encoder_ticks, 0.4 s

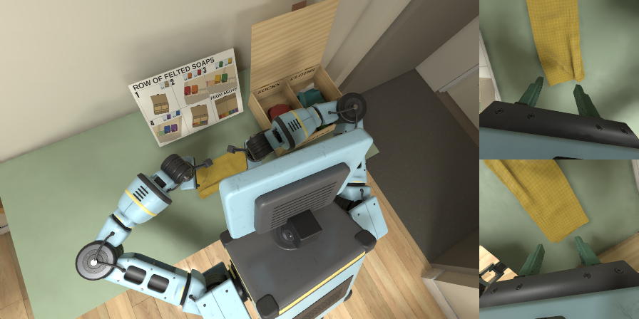R joints 145 27 -101 120 102 -79 23, 413 -70 935, 10 0 -100, 92 -37 9, 60. L joints 133 46 -92 117 -76 79 138, 451 142 937, 1 -23 -97, -92 37 -10, 60. Torso joints 342. Base. Camera 222 185 1868, 21 -23 -95, -49 -87 10
3695,2350,894,3417,3208,1147,2310,60,3563,2573,1002,3382,1184,2950,3622,60,342,0,0,2048

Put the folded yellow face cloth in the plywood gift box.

3700,2319,880,3407,3218,1175,2497,60,3556,2482,1000,3292,1204,3011,3456,60,341,0,0,2048
